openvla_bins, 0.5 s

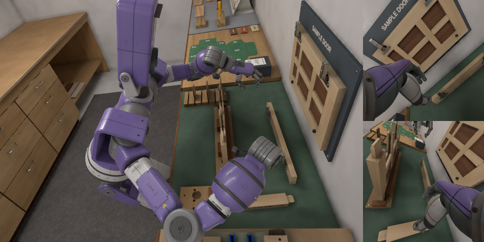R 282 169 848, 7 76 65, 56 -57 61, 67, tips 15 6 125, 24 87 125, 7 88 125, -10 40 66. L 303 -159 1076, 43 58 70, -90 20 39, 40, tips 15 -19 125, 24 -74 125, 6 -74 125, -10 -40 66. Base. Camera 908, -19 -72 -67

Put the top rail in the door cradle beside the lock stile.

164 178 143 133 49 80 179 128 128 128 128 128 128 128 128 128 128 128 128 128 128 128 128 128 128 106 128 128 128 128 128 128 128 128 128 128 128 128 128 128 128
